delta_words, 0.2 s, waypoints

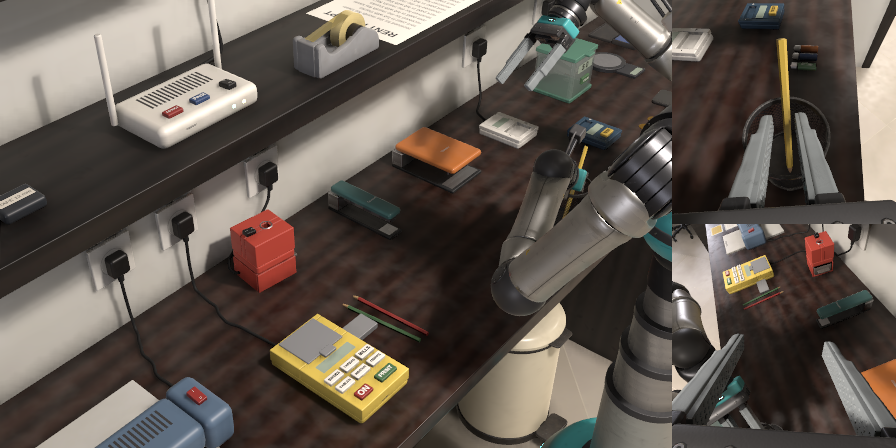R 325 779 1487, -63 59 -50, -43 28 86, 80. L 453 994 1457, 38 61 70, 88 1 -48, 22. Camera 1090, -1 60 80, 100 2 0

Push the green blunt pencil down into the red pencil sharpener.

R right 0 L up 1
